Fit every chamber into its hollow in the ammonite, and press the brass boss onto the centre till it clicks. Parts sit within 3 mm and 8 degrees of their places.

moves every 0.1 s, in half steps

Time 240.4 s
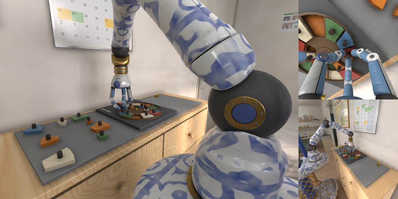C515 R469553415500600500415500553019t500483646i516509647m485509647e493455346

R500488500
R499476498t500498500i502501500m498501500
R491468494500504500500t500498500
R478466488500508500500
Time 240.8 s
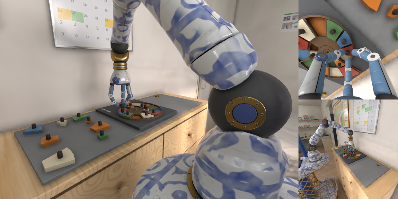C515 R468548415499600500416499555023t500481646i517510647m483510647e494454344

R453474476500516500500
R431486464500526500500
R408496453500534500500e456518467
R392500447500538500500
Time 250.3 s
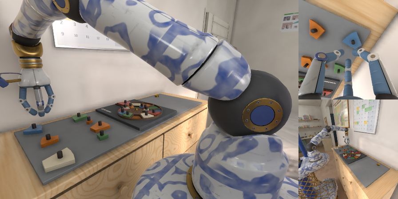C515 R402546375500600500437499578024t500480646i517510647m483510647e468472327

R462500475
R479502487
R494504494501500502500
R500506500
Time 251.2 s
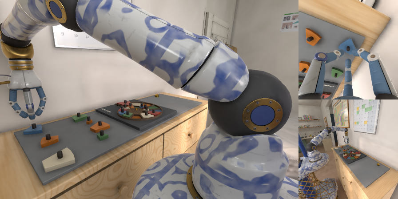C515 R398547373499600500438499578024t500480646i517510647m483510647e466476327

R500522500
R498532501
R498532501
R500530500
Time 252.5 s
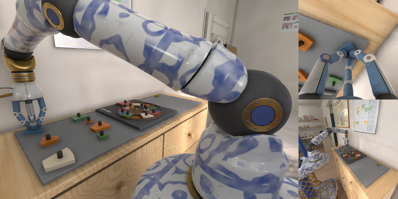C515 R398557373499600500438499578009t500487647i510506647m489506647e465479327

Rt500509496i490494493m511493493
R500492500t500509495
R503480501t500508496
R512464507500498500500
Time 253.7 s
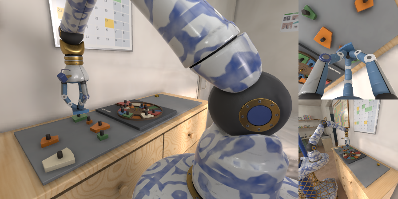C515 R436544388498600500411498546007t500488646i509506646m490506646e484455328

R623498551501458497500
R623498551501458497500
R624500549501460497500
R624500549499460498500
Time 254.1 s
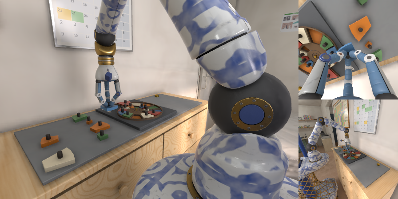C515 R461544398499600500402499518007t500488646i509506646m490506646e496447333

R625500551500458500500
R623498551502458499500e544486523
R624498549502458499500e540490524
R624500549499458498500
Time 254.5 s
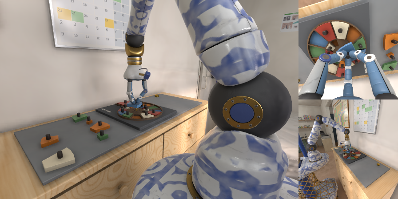C515 R487543409498600500401498488007t500488646i509506646m490506646e507444338

R620500550500460500500
R602504541502466499500
R578510530502474499500
R545520518501484497500
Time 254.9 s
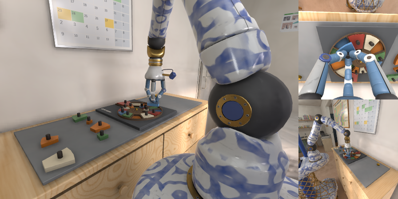C515 R507545417498600500406499466007t500488646i509506646m490506646e514444344

R522528512500492500500
R507524503
R503518501
R500510500i491493495
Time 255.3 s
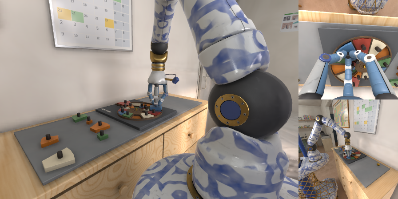C515 R508550418498600500407498464007t500488646i509506646m490506646e514445348

R498506501
hold
hold
hold
R502500499502498499500
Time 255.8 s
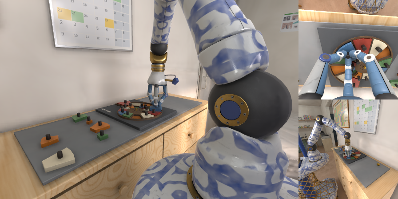C515 R508550418498600500407499464007t500488646i510505646m490506646e514446348

R502502499503498501500
R500506500503498501500
R500508500
R500510500
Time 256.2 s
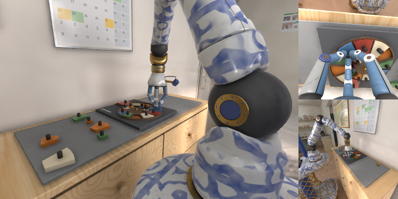C515 R508552418498600502407499463007t500488646i510505646m490506646e514446348

R500510500
R500508500
hold
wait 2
R500500500t500504498i495497497m505497497
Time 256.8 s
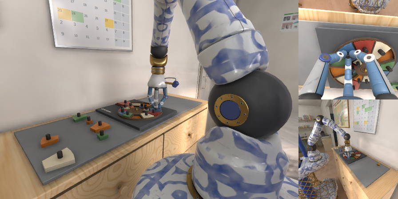C515 R508553418498600502407499463007t500488646i510505646m490506646e514446348

R500502500t500501500i499500500m501500500
Rt500499500i501500500m499500500
Rt500498500i502501500m499501500
Rt500498500i502501500m498501500
Rt500497500i503501500m498501500
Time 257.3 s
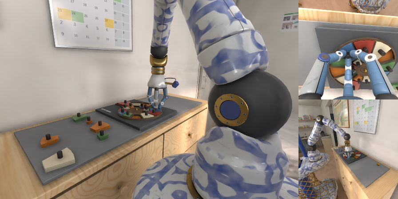C515 R508553418498600502407499463012t500485647i512507647m488507647e514446349

Rt500497500i503502500m497502500
Ri503502500m497502500
R500498500
R500488500t500499500
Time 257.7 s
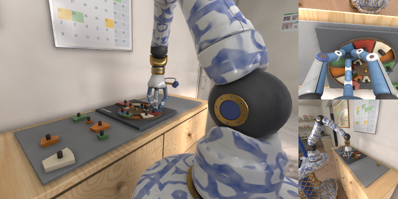C515 R508553418498600502407499463019t500483647i515508647m485509647e514446349

R499478498t500498500i502501500m498501500
R494468492t500497500i502501500m498501500
R486464483t500498500i502501500
R471472464500502500500
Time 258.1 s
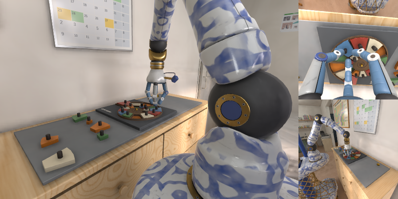C515 R506547415498600502407499463023t500480647i517509647m483510647e515444345

R458486444
R443496425
R434498412
R428498406498502501500
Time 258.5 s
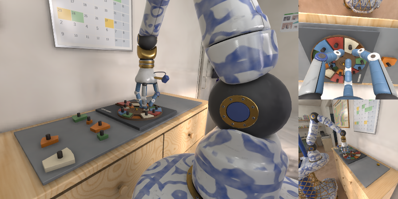C515 R494546399498600502407499464023t500480647i517510647m483510647e516439334

R427500405497504499500
R427500405
R426500403
R427500405
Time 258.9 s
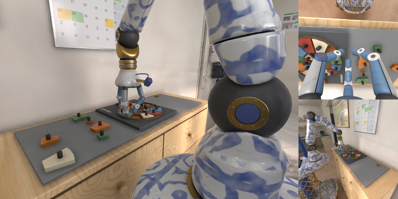C515 R479546379499600502406500465023t500480647i517510647m483510647e518436325

R428500406498502501500
R427500405
R427500405497502499500
R427500405497502499500e479504473
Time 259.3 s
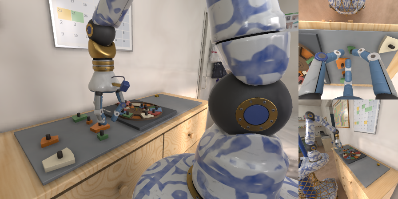C515 R464546359499600501406500467023t500480647i517510647m483510647e517436319

R425500406
R426500403498502501500
R429498408
R441500422498502501500
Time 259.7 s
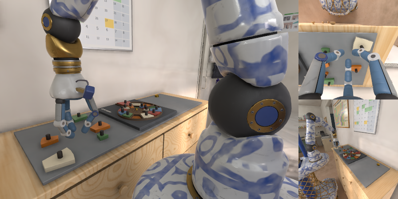C515 R449546340500600501405500468023t500480647i517510647m483510647e512437314

R452500438
R470502462
R485504481
R494504494
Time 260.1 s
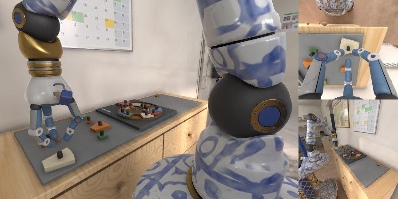C515 R443546332499600500405499469023t500480647i517510647m483510647e508438312

R497506499
R501506502
hold
hold
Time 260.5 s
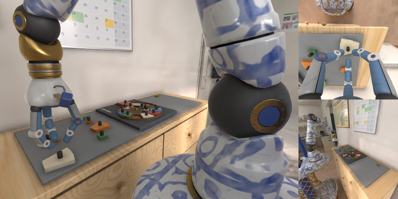C515 R443547333499600500405499469023t500480647i517510647m483510647e508438312

R500500500
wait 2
R500510500
R500522500
R499530503
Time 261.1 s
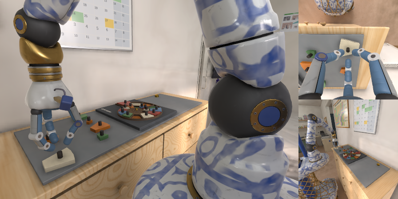C515 R443550332499600500405499469023t500480647i517510647m483510647e506439312

R499530503
R500528500
R500522500t500503500i498499500m503498500
R500514500t500505500i496498500m505497500
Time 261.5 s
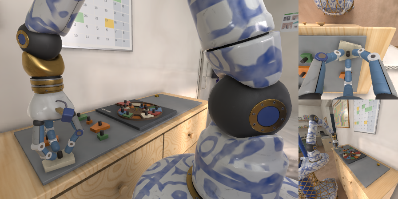C515 R443555333499600500405499469023t500481647i517510647m483510647e503440313

R500508500t500505500
R502504499t500505500i495497500m505497500
Rt500505500i495497500m505497500
R500500500t500505500m505497500
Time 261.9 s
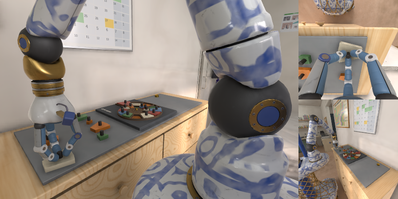C515 R443557333499600500405499469011t500487647i512507647m489507647e502441313

Rt500501500i495497500m501499500
Rt500503498i496498497m504497497
Rt500506496i492496495m509495494
R500498500t500507496
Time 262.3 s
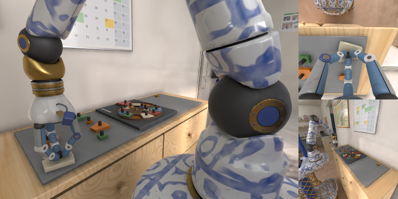C515 R443557333499600500405499469008t500488646i510506646m490506647e502441313

R500490500i493496496
R501480502
R505464511500498500500i492495496
R509452525500496500500
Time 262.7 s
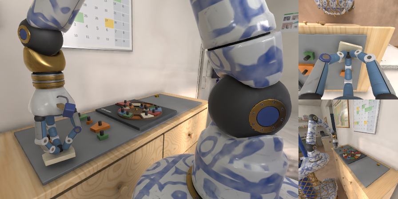C515 R443551334499600500405499468008t500488646i510506647m490506647e505440313

R519450550499490498500i492495495
R527456576499484498500t500507497i490495495m510494495
R536470601500480500500t500508496i489494494m511493494
R542482616500476500500
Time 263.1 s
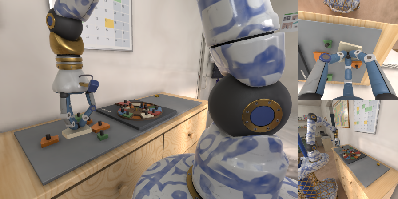C515 R450544351499600500410499457007t500488646i510506646m490505647e510438317

R546492623500474500500
R546498623502474499500
R546500623502476499500
R545500626502474499500e479516545
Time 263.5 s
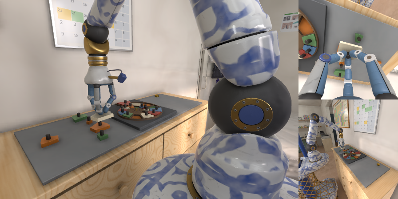C515 R458543374499600499418499443007t500488646i510506646m490505647e509439326

R544500624502474499500
R545500626503474501500
R546500623501474502500
R545498626501474502500
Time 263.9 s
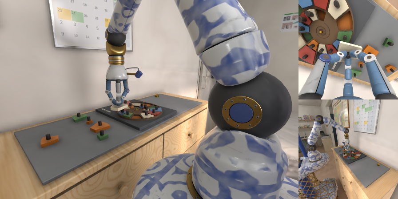C515 R469543403499600499432499427007t500488646i510506646m490505647e506444338

R544500624503474501500
R544500624503474501500
R543500623503476501500
R542502621503476501500
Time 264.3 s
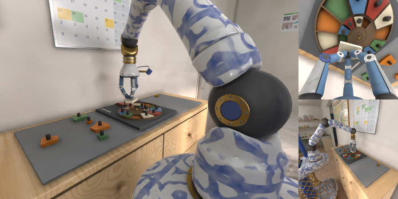C515 R478543429499600500446499416007t500488646i510506646m490505647e506453354

R537506603502478499500
R528512578502484499500e501550555
R514522546503490501500
R506528523
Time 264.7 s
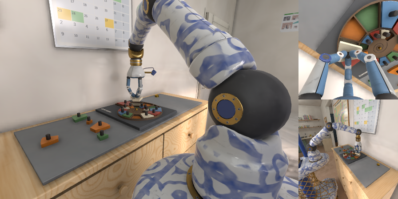C515 R483547443499600500455500411007t500488646i510506646m490505647e506464367

R503524508
R501518502
R499512498
hold
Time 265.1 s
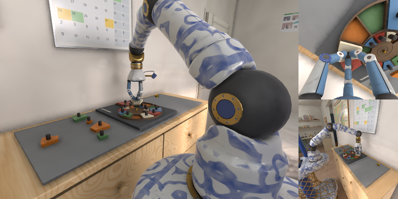C515 R483550444499600501455500411007t500488646i510506646m490505647e506465368

hold
hold
R500502500499500503500
R500506500501500504500
R500508500501500504500
